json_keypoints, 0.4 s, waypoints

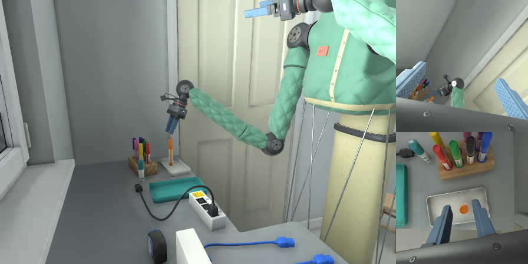R 754 -329 183, 41 5 -91, 13 -99 0, 32. L 578 78 660, 52 -85 -7, -78 -51 36, 110. Camera 1083 837 503, -36 -89 -26, -93 38 0
{"right": {"points": [705.4, -335.6, 292.2, 750.8, -303.6, 182.7, 757.8, -355.3, 182.9]}, "left": {"points": [515.6, 179.7, 668.1, 527.2, 44.5, 682.9, 629.1, 110.7, 636.8]}}

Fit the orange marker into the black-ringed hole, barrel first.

{"right": {"points": [702.3, -335.5, 243.6, 747.4, -303.3, 134.0, 754.4, -354.9, 134.1]}, "left": {"points": [516.4, 179.8, 667.7, 527.9, 44.7, 682.7, 629.8, 110.7, 636.4]}}
